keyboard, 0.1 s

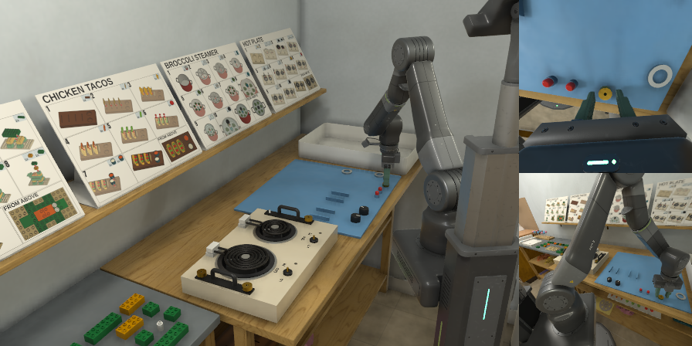R 467 790 1745, 0 100 0, 22 0 98, 38. Base. Camera 830, -1 39 92, 100 3 0

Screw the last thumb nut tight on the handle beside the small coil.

> f4
